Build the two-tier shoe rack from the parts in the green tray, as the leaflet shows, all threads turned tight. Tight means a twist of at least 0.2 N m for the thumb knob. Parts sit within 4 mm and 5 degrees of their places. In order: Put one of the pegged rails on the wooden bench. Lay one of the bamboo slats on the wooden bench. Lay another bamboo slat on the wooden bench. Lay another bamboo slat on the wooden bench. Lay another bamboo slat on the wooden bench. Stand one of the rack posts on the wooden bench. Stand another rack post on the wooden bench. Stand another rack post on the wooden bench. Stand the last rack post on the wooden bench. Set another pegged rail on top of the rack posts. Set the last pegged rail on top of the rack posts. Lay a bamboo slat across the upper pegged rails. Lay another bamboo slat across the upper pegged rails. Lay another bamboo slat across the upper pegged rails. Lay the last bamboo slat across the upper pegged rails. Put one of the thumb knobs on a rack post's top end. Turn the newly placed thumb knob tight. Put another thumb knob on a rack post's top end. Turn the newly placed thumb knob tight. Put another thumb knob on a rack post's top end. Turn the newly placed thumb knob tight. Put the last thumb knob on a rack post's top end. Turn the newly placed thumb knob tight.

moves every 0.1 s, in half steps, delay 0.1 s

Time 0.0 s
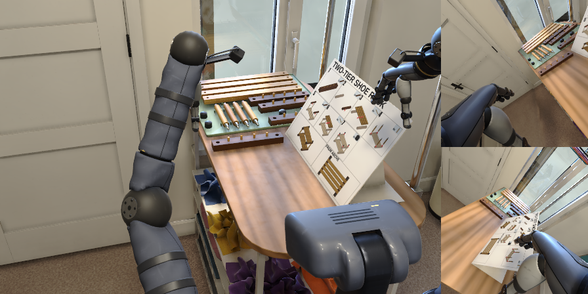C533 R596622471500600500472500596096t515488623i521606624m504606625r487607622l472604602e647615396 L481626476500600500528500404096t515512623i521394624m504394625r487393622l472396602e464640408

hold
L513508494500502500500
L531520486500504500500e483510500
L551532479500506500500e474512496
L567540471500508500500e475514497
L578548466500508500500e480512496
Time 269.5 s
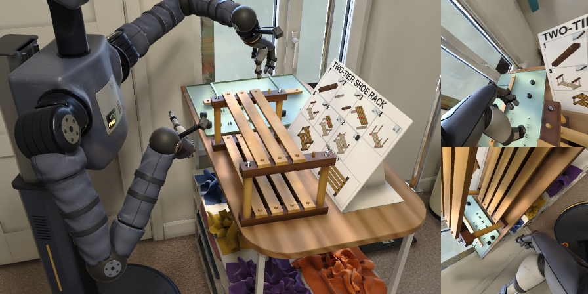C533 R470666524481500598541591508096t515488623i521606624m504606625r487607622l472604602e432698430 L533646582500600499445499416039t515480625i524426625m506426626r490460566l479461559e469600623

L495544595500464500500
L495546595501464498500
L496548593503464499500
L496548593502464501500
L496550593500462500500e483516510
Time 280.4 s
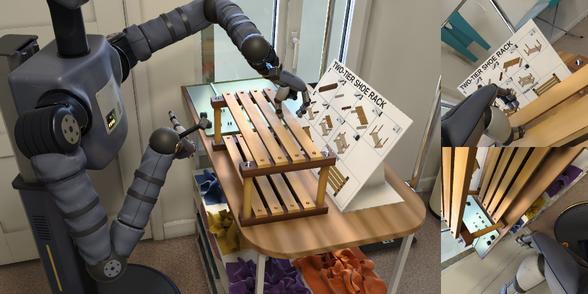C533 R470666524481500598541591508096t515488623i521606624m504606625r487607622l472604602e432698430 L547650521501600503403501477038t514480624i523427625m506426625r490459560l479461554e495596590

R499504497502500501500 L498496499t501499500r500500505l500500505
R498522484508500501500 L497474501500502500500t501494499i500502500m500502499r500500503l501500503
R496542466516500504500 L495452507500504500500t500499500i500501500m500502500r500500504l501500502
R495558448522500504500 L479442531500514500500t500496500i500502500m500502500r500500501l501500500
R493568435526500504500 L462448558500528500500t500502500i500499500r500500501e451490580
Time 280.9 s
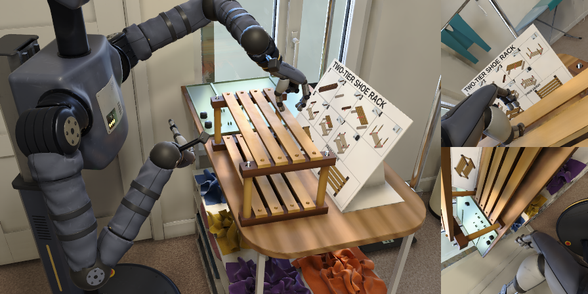C533 R470672519481491598539591515096t515488623i521606624m504606625r487607622l472604602e423699425 L546643522501600503402501480033t515477624i523429625m506428625r490460566l479461560e494595591

R493572426528498505500 L449464581499534502500i500499500e434502603
R495568421530498505500 L443482591499536502500i500499500e423520609
R498564413528498505500 L443494591499534502500e415534606
R497558409526498504500 L441498589499532502500e408540597
R497552409527498502500 L440504588499532502500
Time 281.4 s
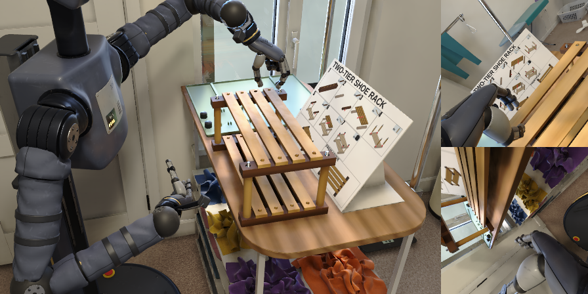C533 R469689498481466592535585539096t515488623i521606624m504606625r487607622l472604602e398693407 L532637544501600502401501511035t515478624i523428625m506429625r490460566l479461559e476597617

R497550411525498501500 L437506589499532502500
R497544419523496502500 L435514588499532502500
R497538430521496502500 L436522586499532502500
R499532444517498500500 L436532580499534502500
R500526457513498501500 L435540573499536502500
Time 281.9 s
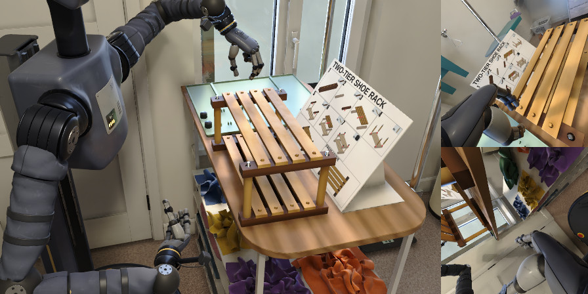C533 R468700475480447582532576557096t515488623i521606624m504606625r487607622l472604602e392690405 L515641568501600501408501539035t515478624i523428625m506429625r490460566l479461559e447613636

R499514476 L435552567499536502500
L438564559499538502500
R500500500 L442574550502538501500e409550496
L446582539502538501500
L450588530499536502500
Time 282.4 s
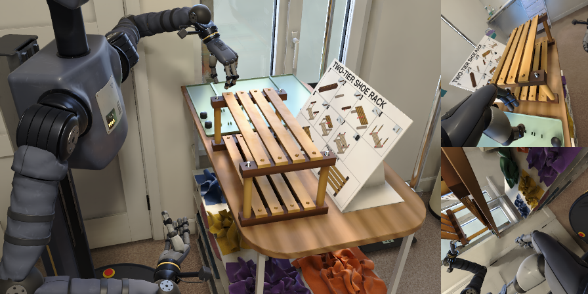C533 R468703471480444580532574560096t515488623i521606624m504606625r487607622l472604602e392690405 L498657583501600500427500568035t515478624i523428625m506429625r490460566l479461559e418628640

L454592525499534502500
L463586518500530500500e459516490
L471578512500524500500e475512492
L483564506500516500500e489506496
L490552505500510500500
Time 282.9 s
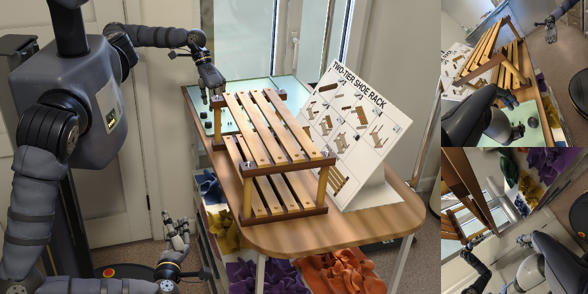C533 R468703471479444580531574560096t515488623i521606624m504606625r487607622l472604602e392690405 L488680589500600500448500585035t515478624i523428625m506429625r490460566l479461559e404634637

L496528500
L498510499502502501500
L500500500
L500498500500500500500
L500502500
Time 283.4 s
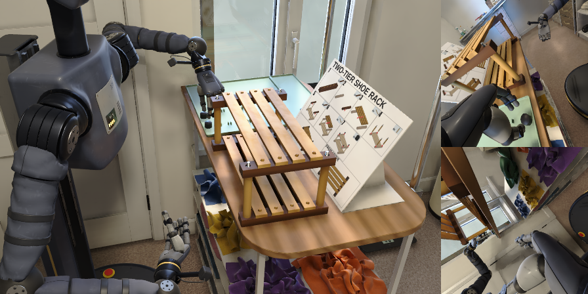C533 R468703471479444580531574560096t515488623i521606624m504606625r487607622l472604602e392690405 L487685589500600500451500587035t515478624i523428625m506429625r490460566l479461559e404634637

L502516501
L502532501
L502538501
L500534500
L500528500
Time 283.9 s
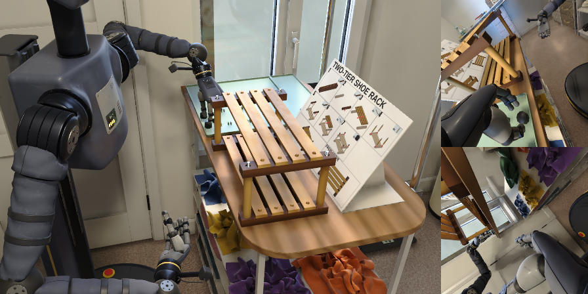C533 R468703471479444580531574560096t515488623i521606624m504606625r487607622l472604602e392690405 L487692589500600500451500587035t515478624i523428625m506429625r490460566l479461559e405633638

L500522500e503508499
L500512500e503506499
hold
hold
Lt500497500i500503500m500504500
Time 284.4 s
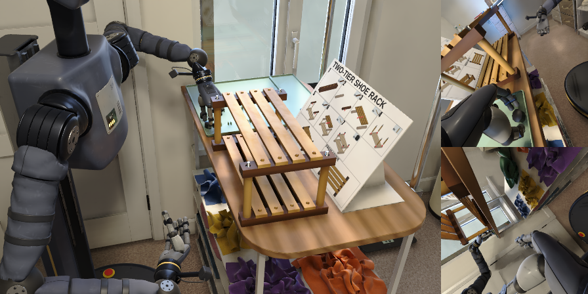C533 R468703471479444580531574560096t515488623i521606624m504606625r487607622l472604602e392690405 L487696589500600500451500587035t515478624i523428625m506429625r490460566l479461559e405633638

Lt500496500i500504500
Li500504500m500504500
Lt500497500i500504500m500504500
Lt500497500i500504500m500504500
Li500504500m500504500
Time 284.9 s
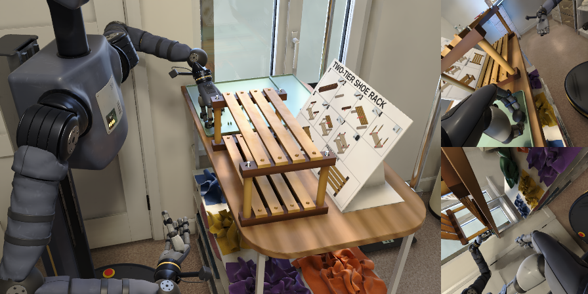C533 R468703471479444580531574560096t515488623i521606624m504606625r487607622l472604602e392690405 L487696589500600500451500587025t516474624i523433625m506434625r490460566l479461559e405633638

Lt499497500i500504500m500505500
Lt499500500i501500500m501500500
Lt500493499i500502499m500502499r500500499
Lt501487496i499505498m500505497r500500497l500500498
Lt502483495i498508498m499508497
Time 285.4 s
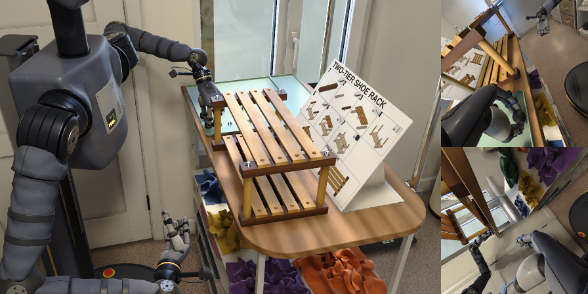C533 R468703471479444580531574560096t515488623i521606624m504606625r487607622l472604602e392690405 L487696589500600500451500587021t515473624i524436625m506436625r490460565l479461559e405633638

L498494499r500500497l501500497
L498484499i499509498m500508497r500500497
L501472498r500500497l501500498
L500464500m500508497r500500497l500500498
L500458500
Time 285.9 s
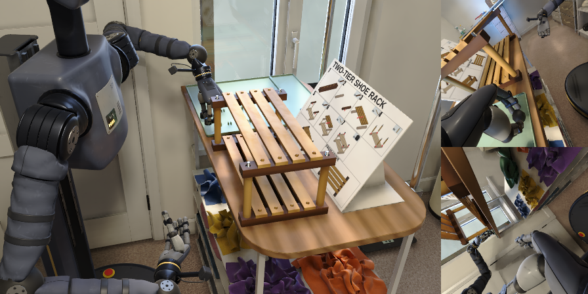C533 R468703471479444580531574560096t515488623i521606624m504606625r487607622l472604602e392690405 L487691589500600500451500587019t515471624i524437625m506437625r491460561l480461555e405633638

L500458500r500499497l500500498
L500472500
hold
Lr499499498l500499499
hold
R500498500
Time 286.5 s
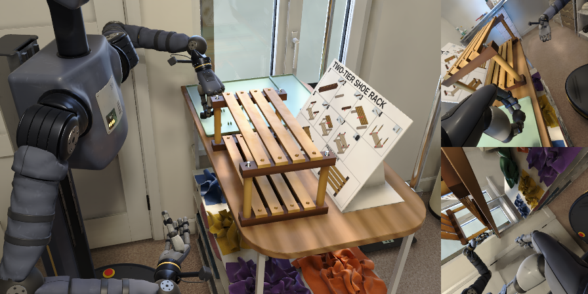C533 R468703471479444580531574560096t515488623i521606624m504606625r487607622l472604602e392690405 L487684589500600500451500587019t515471624i524437625m506437625r490459557l479460552e404633637

R500492500e498494506 L500492500r500498499l500499499e501500498
R500480500e498482506 L500478500e499488497
R500466500e499468504 L500466500e500468500
R499454497e498458499 L498456499e500458500
R498448499e499454497 L499448497e500456500
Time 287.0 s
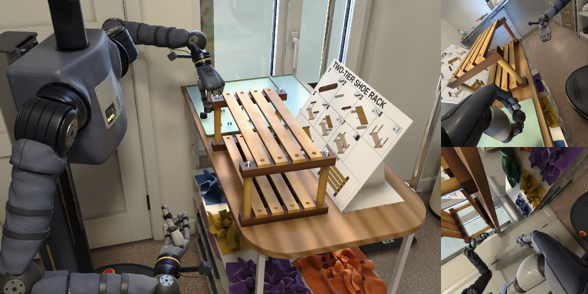C533 R468697471479444580531574560096t515488623i521606624m504606625r487607622l472604602e392687406 L487679589500600500451500587019t515471624i524437625m506437625r490457556l478459551e404630637

R500450500e499454497 L500448500e500456500
R500454500e501456498 L500452500e500456500
R500456500e500458500 L500458500e500458500
R500460500e500460500 L500460500e500458500
R500462500e500460500 L500460500e500460500
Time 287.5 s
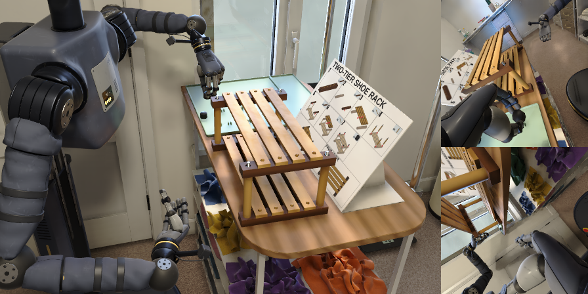C533 R468684471479444580531574560096t515488623i521606624m504606625r487607622l472604602e392675405 L487666589500600500451500587019t515471624i524437625m506437625r490457556l478459551e404618637

R500460500e500460500 L500460500e500460500
R500460500e500460500 L500460500e500460500
R500462500e500460500 L500460500e500460500
R500462500e501460503 L500462500e500460500
R500468500e502460505 L500470500e500458500
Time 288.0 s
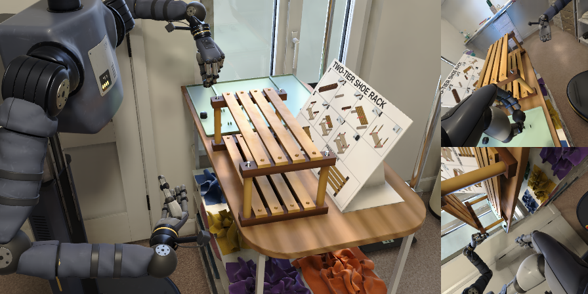C533 R468674471479444580531574560096t515488623i521606624m504606625r487607622l472604602e392664405 L487655589500600500451500587019t515471624i524437625m506437625r490457556l478459551e404607637

R500482500e503472503 L500482500e500470500
hold
L500500500
hold
hold
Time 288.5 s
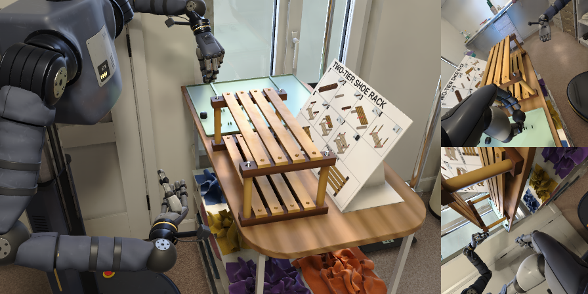C533 R468670471479444580531574560096t515488623i521606624m504606625r487607622l472604602e392658406 L487652589500600500451500587019t515471624i524437625m506437625r490457556l478459551e404601637

L505484481500502500500
L512468458500504500500
L519460435500506500500
R501500498 L523458419500506500500
L524460411500508500500
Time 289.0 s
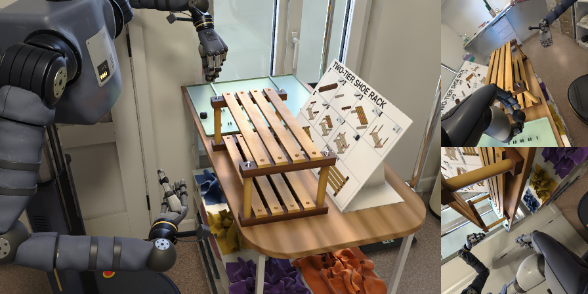C533 R468670471479444580531574560096t515488623i521606624m504606625r487607622l472604602e392658406 L490645579500600500453500588019t515471624i524437625m506437625r490457556l478459551e411599639

L523466410500508500500
L519482419498506499500
L516502433
L511520457498502499500
L505528476
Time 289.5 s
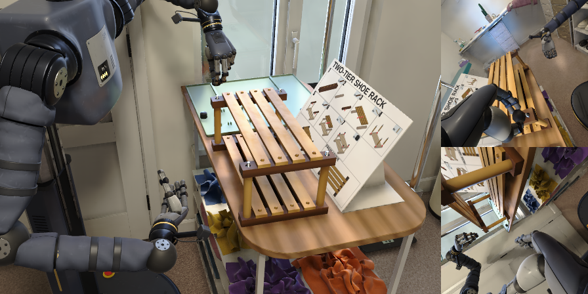C533 R468670471480444580531574560096t515488623i521606624m504606625r487607622l472604602e392658406 L496641558500600500458500591019t515471624i524437625m506437625r490457556l478459551e433590640

L501520492
hold
hold
hold
L502514501
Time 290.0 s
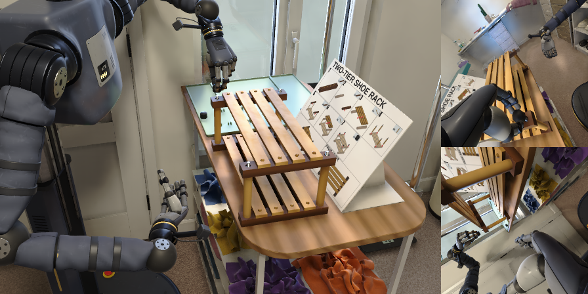C533 R468670471479444580531574560096t515488623i521606624m504606625r487607622l472604602e392658406 L496645556500600500458500591019t515471624i524437625m506437625r490457556l478459551e437589639

L502526501
L500526500
L500518500
L500508500
hold
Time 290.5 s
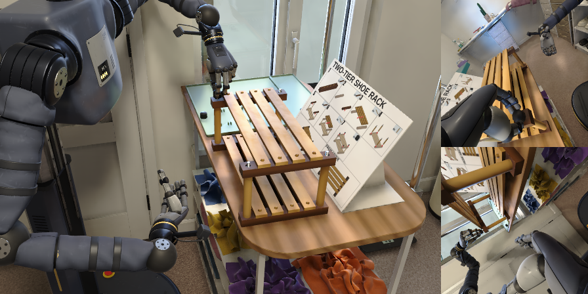C533 R468670471479444580531574560096t515488623i521606624m504606625r487607622l472604602e392658406 L496650556500600499459500591019t515471624i524437625m506437625r490457556l478459551e438589639

L500500500
hold
hold
L497502501
L497504501500506500500
L497504501500534500500
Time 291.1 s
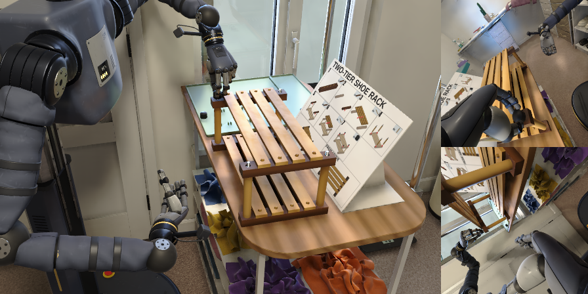C533 R468670471479444580531574560096t515488623i521606624m504606625r487607622l472604602e392658406 L496650556500600499459501591019t515471624i524437625m506437625r490457556l478459551e438589639

L499504502502564501500
L502504501502584501500
L503504499500598500500
L503504499499606502500e596482463
L500504500499608502500
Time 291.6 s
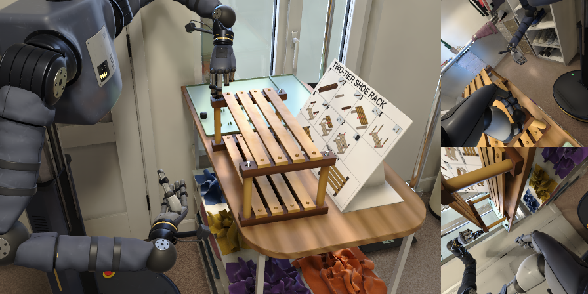C533 R468670471479444580531574560096t515488623i521606624m504606625r487607622l472604602e392658406 L496650556501600500516500599019t516471624i524437625m506437625r490457556l478459551e450586636

L500504500500608500500e597480446
L501502498500608500500
L503502499502608501500
L503504499502610501500e576488438
L500504500500610500500e569482433
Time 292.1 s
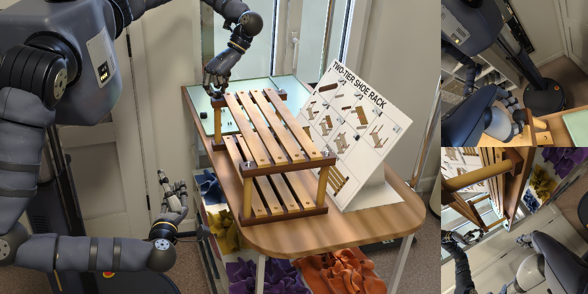C533 R468670471479444580531574560096t515488623i521606624m504606625r487607622l472604602e392659405 L496650556500600499591500541019t516471624i524437625m506437625r490457556l478459551e474582622

L500502500500608500500e557476438
L501502498502608501500
L503502499503608499500
L501502498501608498500e530488458
L500502500500608500500
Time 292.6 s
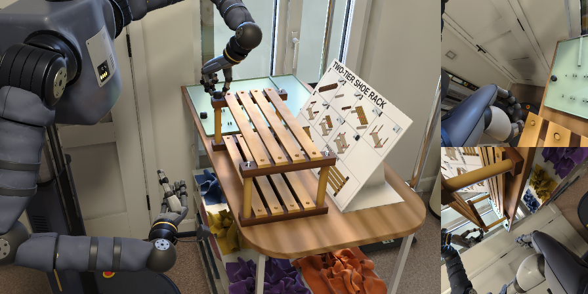C533 R468670471479444580531574560096t515488623i521606624m504606625r487607622l472604602e392658406 L496650556500600500584500446019t516471624i524437625m506437625r490457556l478459551e488578607

L500502500502588501500t500492498i499505499m500504499
L501500498500548500500t500499500i500501500m500501500
L501498498t500501500i500499500m500499500
Lt500502500i500497500m500497500
Lt500502500
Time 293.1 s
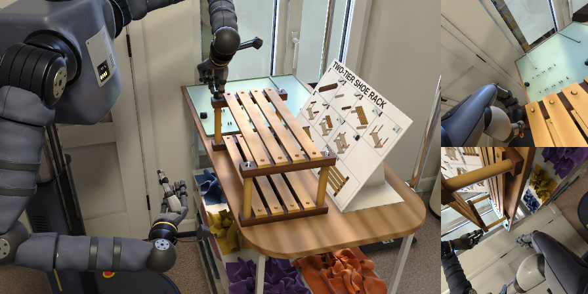C533 R468670471479444580531574560096t515488623i521606624m504606625r487607622l472604602e392658406 L496650555500600499538499408022t517473624i524436626m506437625r490457556l478459551e491576603

Lm500498500
Lt500500499
Lt500499500
L500494500t500499500
L499484502e497484497
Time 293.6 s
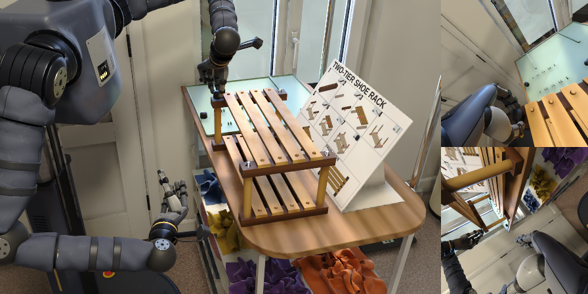C533 R468670471479444580531574560096t515488623i521606624m504606625r487607622l472604602e392658406 L496650555500600499538499408025t517474624i524433626m506434625r490457556l478459551e491576603

L499482502e496482499
Li500498500m500498500r500501502l500501502e498494499
Lt499501500r500503503l501503503
L500500500r500501505l501501505
Lm500499500r500501503l500500503
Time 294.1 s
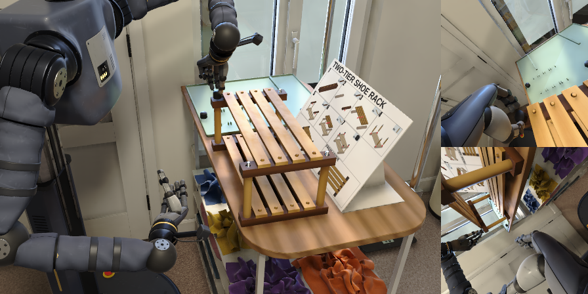C533 R468670471479444580531574560096t515488623i521606624m504606625r487607622l472604602e392658406 L496647555500600499538499408027t516474624i524431626m506432625r490459558l479461554e490574603

L500500500500478500500t499497501i500506500m500505500r500501507l500500505
L500498500500434500500m500505500
L502498501500400500500t499496500e487512523
L504500501500388500500t500496499i499503499
L501502503500388500500t501492498i499504499m500504499r500499498l500500499e468512543
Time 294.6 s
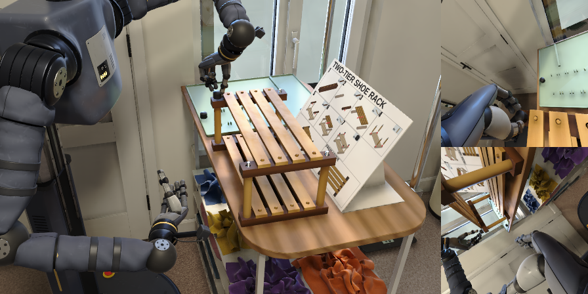C533 R468670471479444580531574560096t515488623i521606624m504606625r487607622l472604602e392658406 L496647555501600500580499440019t515471624i524437626m506436625r490460566l478461559e489576606

L499502504499388502500t500499500i500501500m500501500r500499500l501500500
L499498502500386500500t500497499i500502499m500502499r500500499l501500499e447510559
L497498501500386500500t499503501i500498501m500499501r500500501l500500501
L499500502498388499500e425512565
L499502502498388499500l500500501
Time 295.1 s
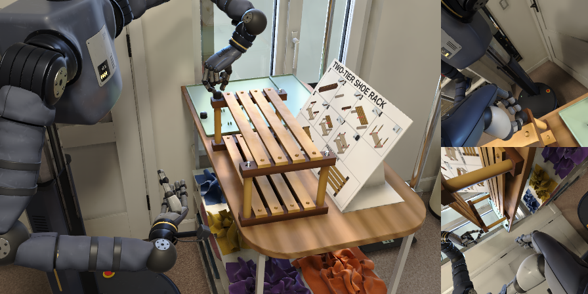C533 R468670471479444580531574560096t515488623i521606624m504606625r487607622l472604602e392658406 L496647556500600501592500540014t515468624i524439625m506438625r490460565l479461559e477579620

L497500501500388500500i500499500
L497500501500386500500
L497500501501388498500m500500499
L496500500501394498500
L496500499499400497500
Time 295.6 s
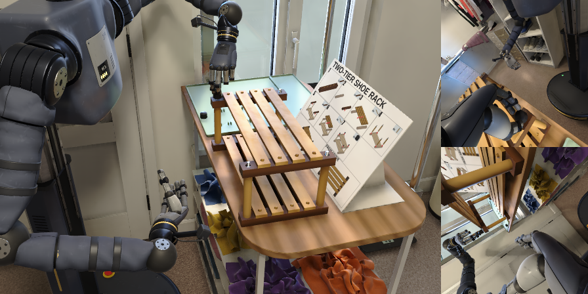C533 R468670471479444580531574560096t515488623i521606624m504606625r487607622l472604602e392658406 L496647556499600501511499599017t515469624i524437626m506437625r490460566l479461560e452585635

L499500497499410497500
L499500497500418500500
L499502497500432500500
L501508498498464499500
L500512500500502500500
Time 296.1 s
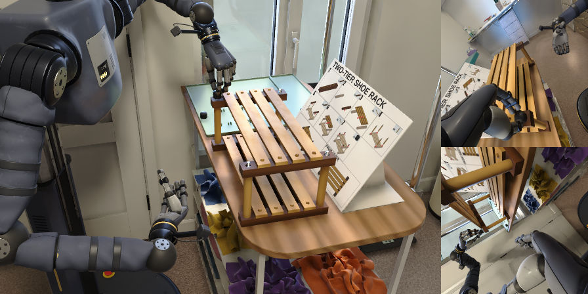C533 R468670471479444580531574560096t515488623i521606624m504606625r487607622l472604602e392658406 L496648556500600500442500581017t515469624i524437626m506437625r490460566l479461560e436589639

L499508502500540500500
L499506502500568500500m500500501
L502506501500582500500
L502506501500594500500e570482480
L502506501500604500500i500501499
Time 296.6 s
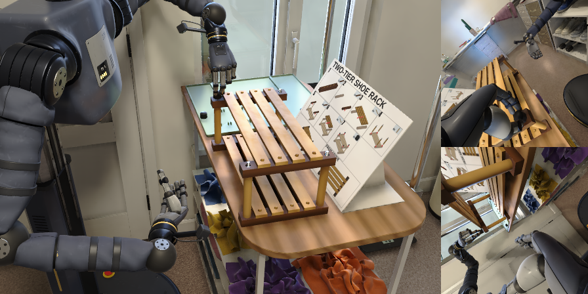C533 R468670471479444580531574560096t515488623i521606624m504606625r487607622l472604602e392658406 L496649556501600500487500599017t516469624i524437626m506438625r490460566l479461560e441588638

L502506501499612502500t499500500e602474459
L503506499499618502500
L503504499500620500500m501499501
L501506498501622503500i500501500
L501506498501622503500t498500500e596486426
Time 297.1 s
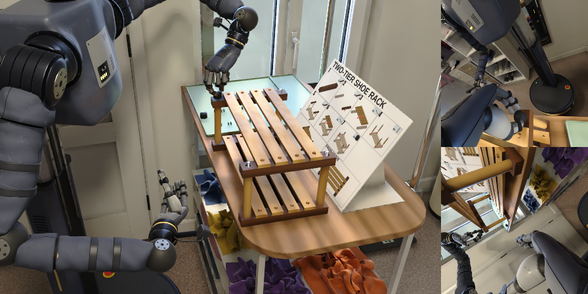C533 R468670471479444580531574560096t515488623i521606624m504606625r487607622l472604602e392658405 L496649556501600500579499561017t516469624i524437625m506437625r490460566l479461560e466583628

L501504498499622502500e583482425
L501504498500620500500e566476431
L501506498502620501500m500499500
L500504500502622501500i500502500e545484440
L500504500501614503500
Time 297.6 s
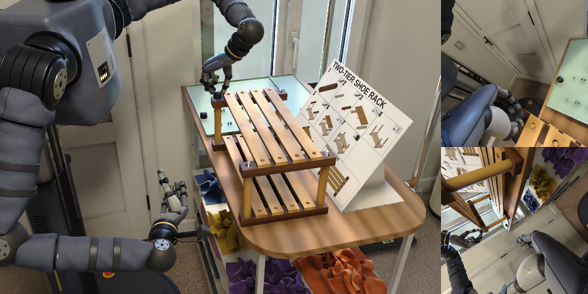C533 R468670471479444580531574560096t515488623i521606624m504606625r487607622l472604602e392659405 L496649556501600499590499457017t515469624i524437625m507437625r490460566l479461560e485578610

L500496500501572503500t498499500
L500488500m499499501
L500490500500506500500
Lt501500500i500499500m500501500
hold
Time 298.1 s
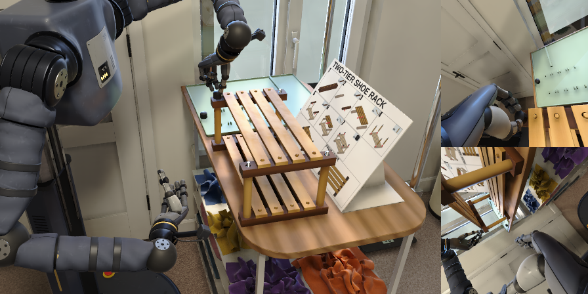C533 R468670471479444580531574560096t515488623i521606624m504606625r487607622l472604602e392659405 L496647556500600499563499423016t514469624i524439625m506436626r490460566l479461560e489576605

hold
L502500501500456500500e493502512
L502500501500412500500
L501500503500394500500e472510538
L499502504499394502500
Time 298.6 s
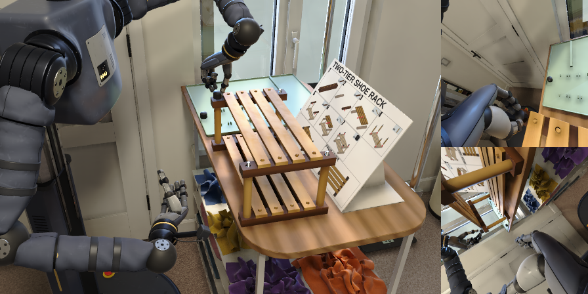C533 R468670471479444580531574560096t515488623i521606624m504606625r487607622l472604602e392658406 L496647555501600500589499455016t515469624i524438625m506437626r490460566l479461560e488576607

L499500502499394502500e453510553
L497500501500394500500
L499500502500394500500
L499500502498394499500e425512561
L497500501498394499500
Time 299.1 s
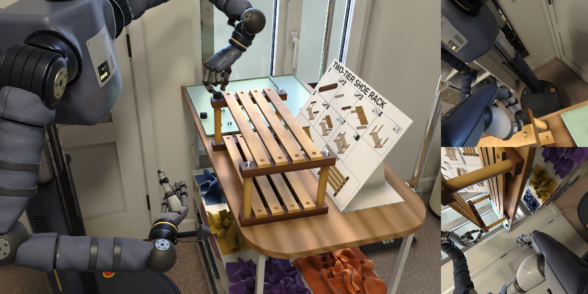C533 R468670471479444580531574560096t515488623i521606624m504606625r487607622l472604602e392658406 L497647556500600500586500550016t515469624i524437625m506437626r490460566l479461560e474580622

L497500501500394500500
L497500501500394500500
L498500499501396498500
L498500499501400498500
L498500499500404500500
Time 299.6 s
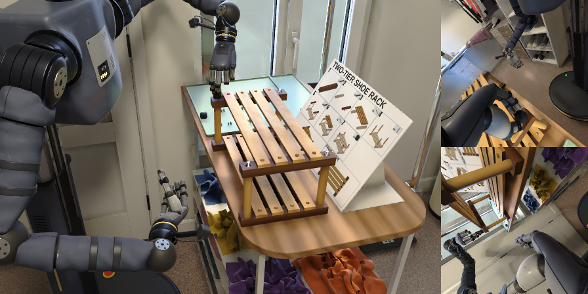C533 R468670471479444580531574560096t515488623i521606624m504606625r487607622l472604602e392658406 L496648556500600501506499600016t515469624i524437625m506437626r490460566l479461560e450585636

L498500499498410499500
L498500499501418498500
L499500497500426500500
L499506497500454500500
L501512498500488500500
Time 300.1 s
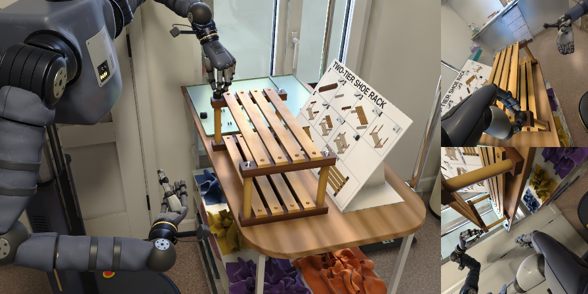C533 R468670471479444580531574560096t515488623i521606624m504606625r487607622l472604602e392658406 L496648556500600500436500577016t515469624i524437625m506437626r490460566l479461560e435589639

L502512501500528500500
L501508503500560500500
L501506503500576500500
L501506503499586502500e554484489
L502506501499592502500
